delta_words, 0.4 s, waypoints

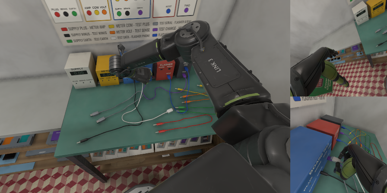R -14 498 552, -4 91 42, 99 -2 13, 3, tips 19 34 107, 18 61 108, 7 45 62, -10 43 56, -22 42 51. L -436 317 34, 1 100 0, 49 0 -87, 96, tips 15 12 123, 21 -106 124, 4 -106 125, -13 -107 122, -28 -104 102. Base. Head -29 49. Camera 575, 0 76 65, 100 0 0

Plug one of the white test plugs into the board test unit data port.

R down 2 away 1 tipaway 0 close 3t500510494i502490495m500501499r499500499l500500499 L right 0 tipaway 0 B500500500
